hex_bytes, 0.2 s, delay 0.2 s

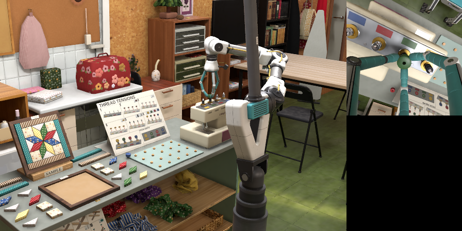R 217 675 2350, 0 100 0, -75 0 -66, 22, tips 0 -17 199, 15 8 199, -15 9 199. Base. Camera 1717, 0 32 95, 100 -1 0

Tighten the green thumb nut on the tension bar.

7FE7FE7FC806803D32F66800800800800800800800800800800800800
